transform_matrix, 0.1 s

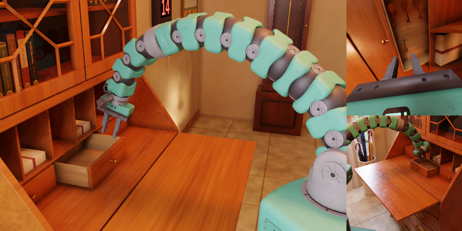R 678 366 129, 22 22 -95, 67 67 31, 33. Camera -434 693 604, 83 -43 -34, -46 -89 0
matrix: -0.707 0.671 0.224 0.678 0.707 0.673 0.218 0.366 -0.005 0.312 -0.950 0.129; gripper: 0.033

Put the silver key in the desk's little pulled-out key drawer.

matrix: -0.707 0.675 0.212 0.651 0.707 0.674 0.214 0.341 0.002 0.302 -0.953 0.152; gripper: 0.069
